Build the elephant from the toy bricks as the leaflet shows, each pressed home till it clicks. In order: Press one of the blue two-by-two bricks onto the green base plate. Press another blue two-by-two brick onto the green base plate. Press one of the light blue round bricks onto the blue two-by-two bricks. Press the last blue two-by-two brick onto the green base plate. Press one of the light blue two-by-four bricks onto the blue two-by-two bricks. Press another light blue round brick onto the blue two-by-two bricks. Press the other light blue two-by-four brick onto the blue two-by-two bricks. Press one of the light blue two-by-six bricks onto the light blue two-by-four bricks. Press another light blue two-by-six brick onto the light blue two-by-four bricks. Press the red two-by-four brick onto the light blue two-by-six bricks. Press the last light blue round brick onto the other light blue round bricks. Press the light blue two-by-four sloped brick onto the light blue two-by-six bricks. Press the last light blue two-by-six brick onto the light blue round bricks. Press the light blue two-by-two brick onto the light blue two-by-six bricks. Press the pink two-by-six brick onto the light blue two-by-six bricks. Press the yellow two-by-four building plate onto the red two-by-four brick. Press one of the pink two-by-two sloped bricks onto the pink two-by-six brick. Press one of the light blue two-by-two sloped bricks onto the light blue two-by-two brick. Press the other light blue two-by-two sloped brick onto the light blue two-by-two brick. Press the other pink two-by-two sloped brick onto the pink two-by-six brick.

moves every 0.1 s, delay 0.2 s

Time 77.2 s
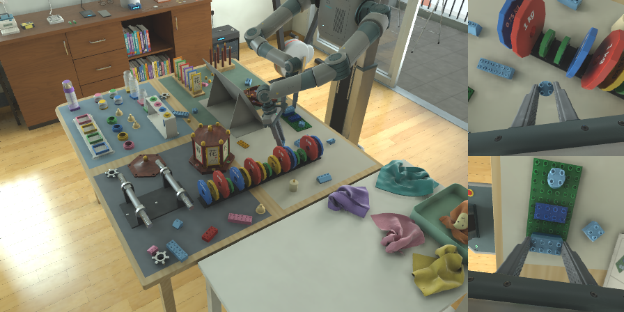C540 R574806710500600500412500453063e529732782 L556798625534593485459501409030e613706645

R501497501
R501490501
R500481503
R494470512500502500500
R486464525500505500500
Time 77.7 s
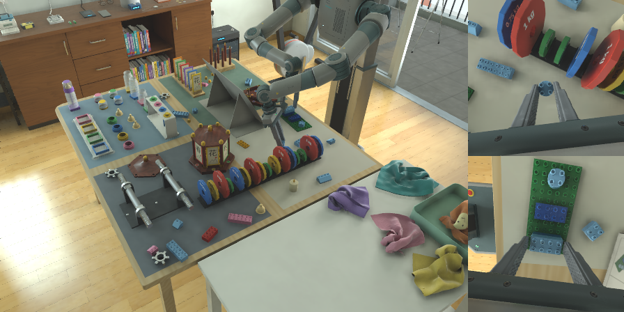C540 R574805710500600500412500453073e529732782 L556798625534593485459501409030e613706645

R475468543500510500500
R466476558500513500475
R460484568500516500500
R458490572500516500500
R458494573501517500500
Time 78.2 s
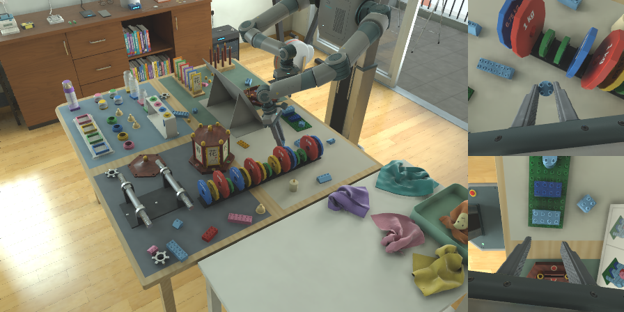C540 R566793724500600500407499463049e521727793 L556798625534593485459501409030e613706645

R458497573501517500500
R458500573501517500500e489487588 L501499501
R458502573501517500500
R458505573500516500500
R459508573500516500500
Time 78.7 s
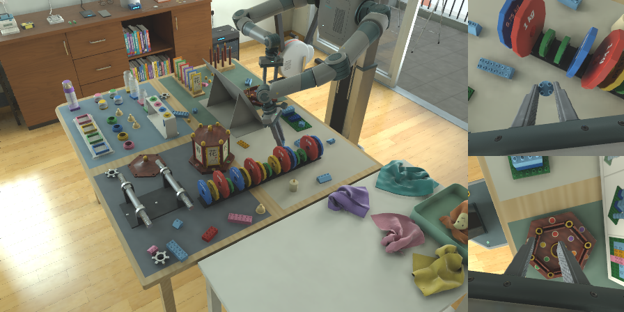C540 R548791753500600499401500486048e513723827 L556798625534593485459501409030e613706645

R459511573500516500500
R459513571501517500500
R461516568501516500500
R464518562501515500500e520483559
R473517548500511500500
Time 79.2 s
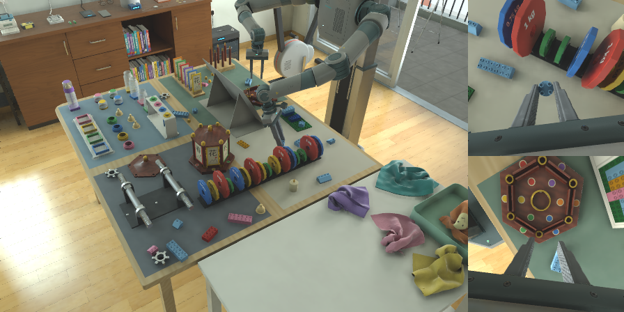C540 R531795783500600500400500509048e516717863 L556798626534593485459501409030e613706645

R481515532500507501500
R491509516
hold
hold
hold
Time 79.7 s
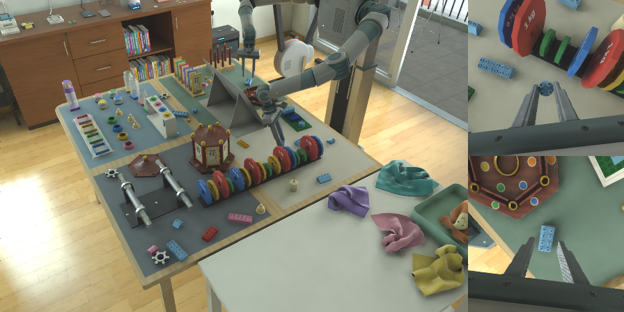C540 R521802799500600500402500521048e523713881 L556798626534593485459501409030e613706645

hold
R501499500
hold
R501499499
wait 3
R502512499500501500500
R502524499
R502531500
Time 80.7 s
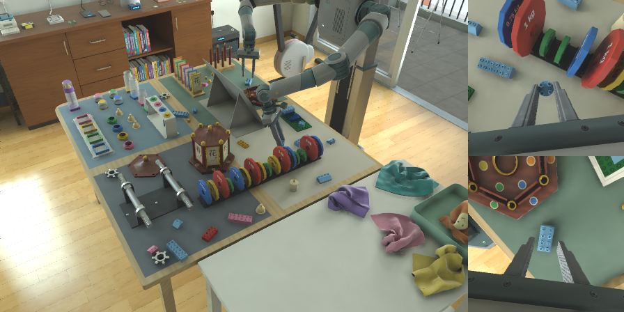C540 R521802799500600500402500521048e523713881 L556798626534593485459501409030e613706645

R501527500
R501517500500500500500
R501508500500500500460
R502502500500500500460
R501499500500501500460
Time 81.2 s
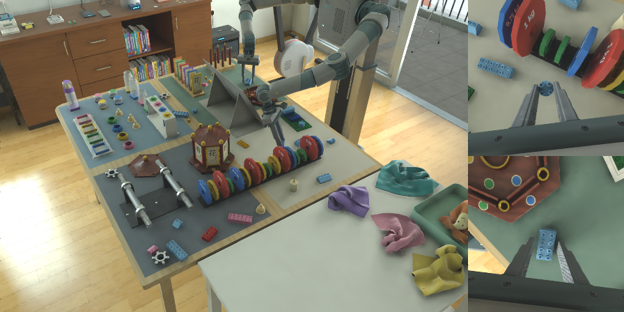C540 R521812799500600500402500522046e523718879 L556798626534593485459501409030e613706645

R501499500500501500490
R501499500500500500490
R501498500500500500490
R501495500
R501487500
R502477499
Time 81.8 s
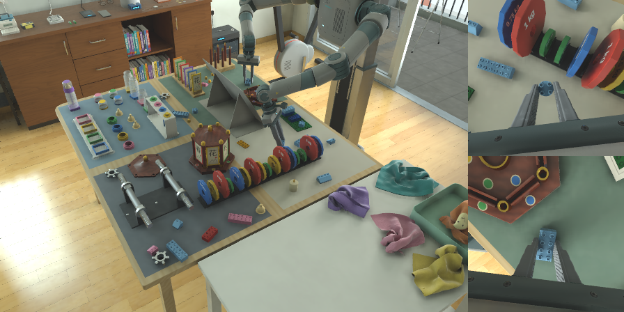C540 R521813799500600500403500523031e524718879 L556798626534593485459501409030e613706645

R505462494500501500500
R510452485500504500500
R521453466500508500500e484495473
R532463448500512500500e478506449
R540475434501515500500
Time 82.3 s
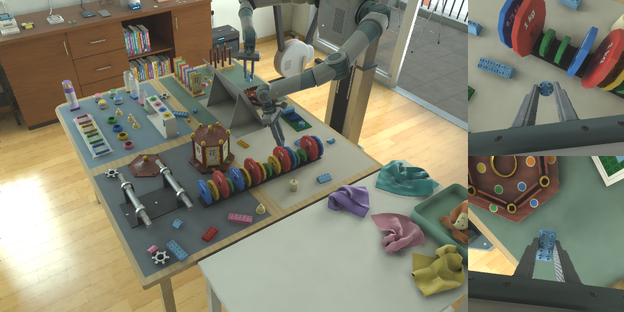C540 R522802797500600500403500524031e523714880 L556798626534593485459501409030e613706645

R544482427501517500500
R546487424500518500500
R547489424500519500500
R547492424500519500500e498524406
R547495424499519500500e505521405
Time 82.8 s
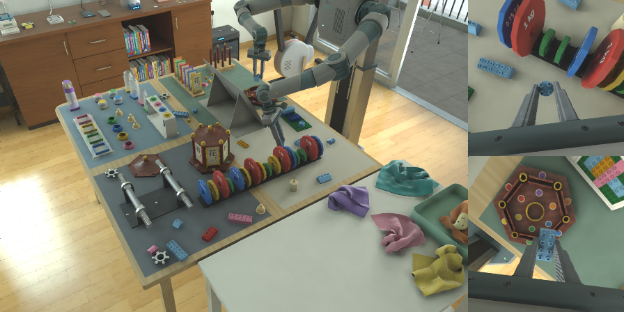C540 R538791769500600500411500546031e514723846 L556798626534593485459501409030e613706645

R546497423499518500500
R546500424499518500500
R546502424499518500500
R546504424499518500500
R546506424499518501500
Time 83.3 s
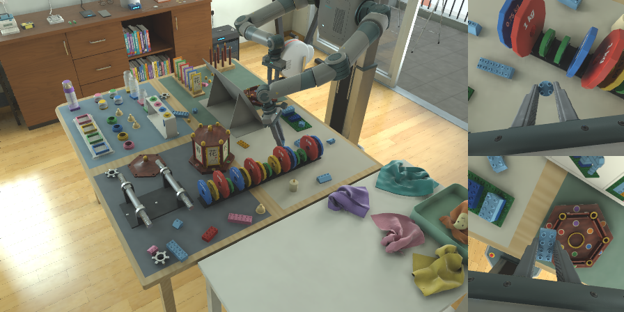C540 R555790740501600500424500565031e516730815 L556798625534593485459501409030e613706645

R546509425499518501500
R544512429499518501500
R540515436499516500500
R529517453499512500500
R518517471499507500500
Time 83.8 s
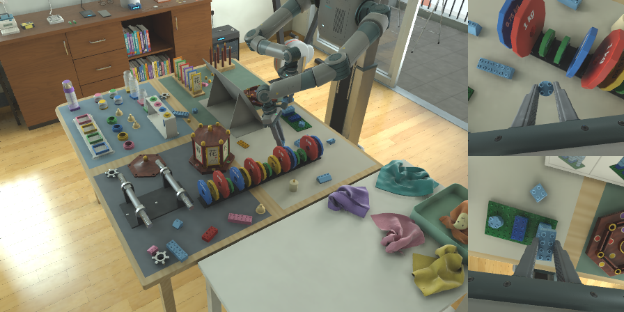C540 R574793709500600501444500583031e531736782 L556798625534593485459501409030e613706645

R508513487
hold
hold
hold
hold
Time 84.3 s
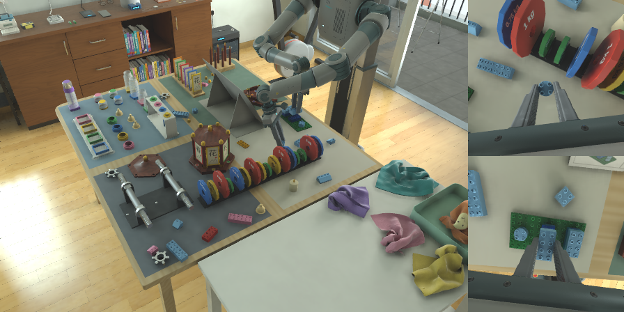C540 R582799696500600500453500588031e541739771 L556798625534593485459501409030e613706645

hold
hold
R500499502
R499499503
hold
R500499502
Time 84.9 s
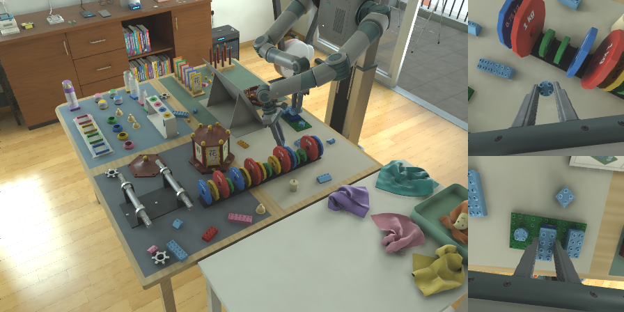C540 R582799696500600500453500588031e541739771 L556798625534593485459501409030e613706645

hold
hold
R500505501
R500511501500501501500
R500514501
R500513501
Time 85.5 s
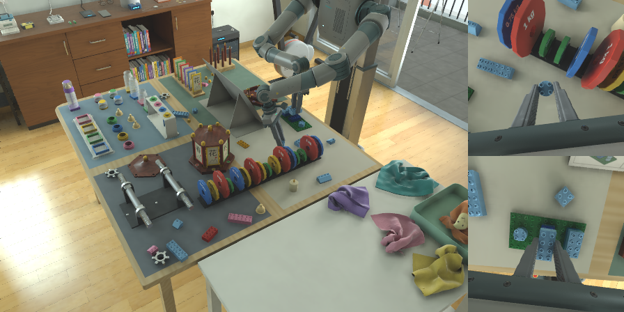C540 R581800696500600500453500588031e541740771 L556798625534593485459501409030e613706645

R500510501
R500509502
R500508502
R501509502
R501510501
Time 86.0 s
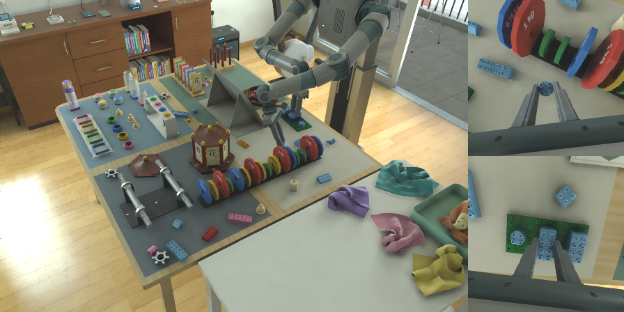C540 R581805696499600500454500589031e542741771 L556798625534593485459501409030e613706645

R500513501
R500513501
hold
R500506501
R500502501
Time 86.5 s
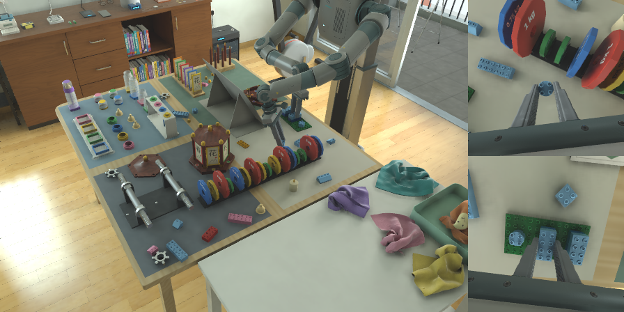C540 R581806696499600500453500588031e543742772 L556798626534593485459501409030e613706645

hold
R501501501
hold
hold
hold
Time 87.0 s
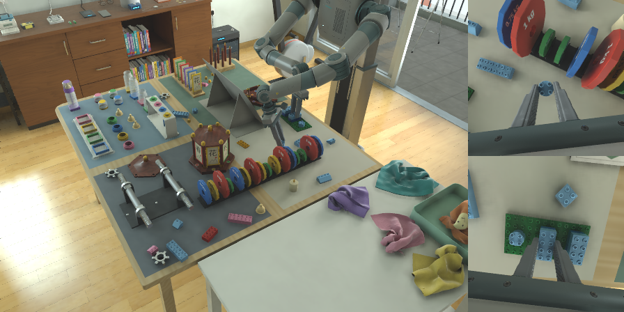C540 R581806696499600500453500589031e543742772 L556799625534593485459501409030e613706645

R501500501499500500510 L501498501499500500500
R501499501
R500498501
R500496501 L500497501
R500489502 L501489501
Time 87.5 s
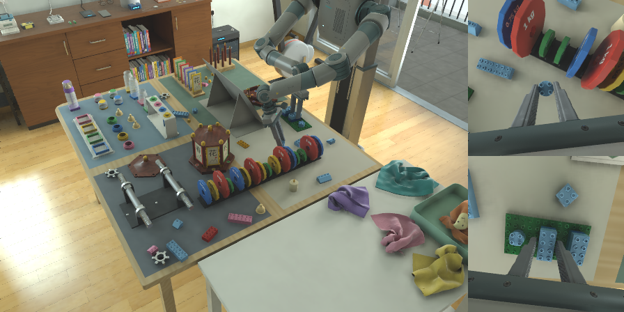C540 R582806696499600500453500588041e543742772 L556798625534593485459500409030e613706645

R499480503500499500500 L500477502
R492465507500496500500 L501456502
R482454515500492500500 L503441506500501500500
R468448526500486499500e462464519 L512443519500505500500e517467483
R456448535500481499540e451451530 L522457537500511500500e523472481
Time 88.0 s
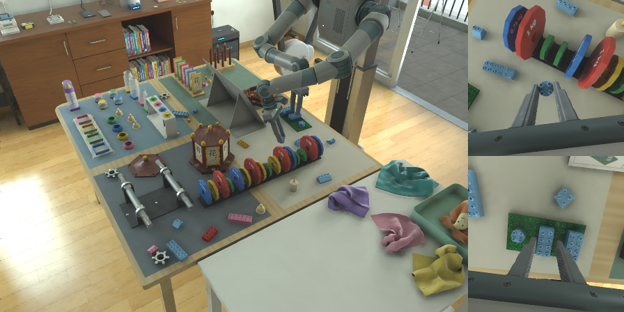C540 R580799697499600499451500587041e541740772 L556790625534593484458500409030e614703643

R447451542501477500540e449449540 L532479554500517499500
R443454545501475500540 L539498566500521499500
R441457546501474500533 L543512573500523499500
R440460546501474499500 L545521575501524499500
R439462547501474500500 L544527575501523499500
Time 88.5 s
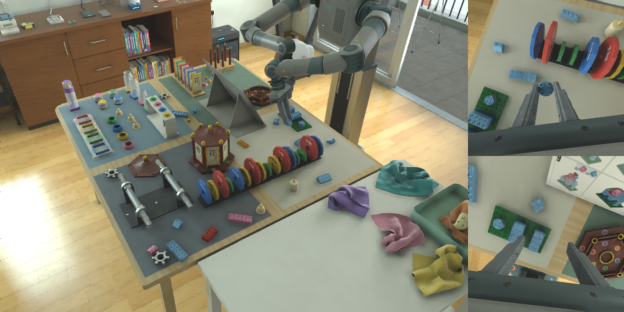C540 R561779711500600499429500570103e523723784 L565778642529593477441498419030e624692635

R438465548501474500500 L543531573501523499500e496522505
R437468549500473500500 L540535570501522499500e489526510
R437471549500472500500 L537536564501520499500e486529513
R439476548500473500500 L529531550501515499500e487525512
R443480545500475500500 L520524534501510499500
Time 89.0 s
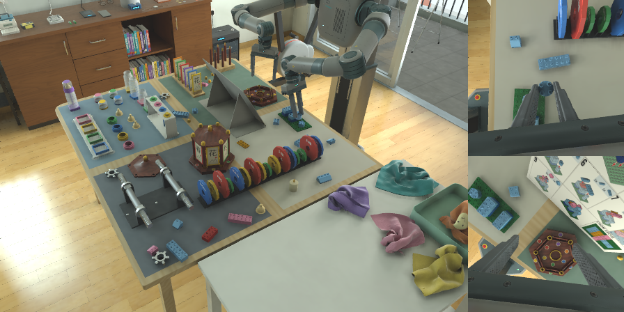C540 R536765730500600499408500539112e510709808 L582790671521592468418499442030e626699635

R454486536501480500500 L511515518
R467492526501485500500
R482496514
hold
R499499502500499501500
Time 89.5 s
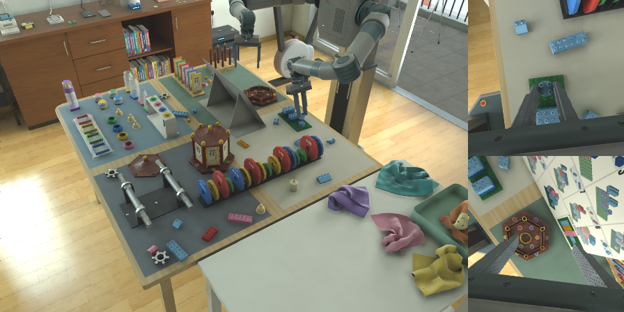C540 R516758746501600500400501510112e507701829 L589798682518593467412500452030e622707639

hold
hold
hold
hold
R501499500
R502499499 L501500499
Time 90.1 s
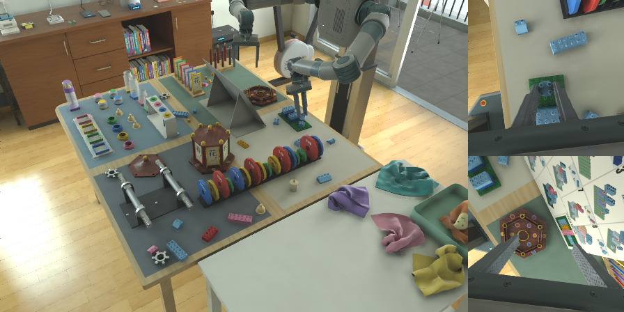C540 R514758747500600500400500508112e506701831 L589798682518593467412500452030e622707639

hold
hold
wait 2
L501506501500501501500
L502511501
L502515501
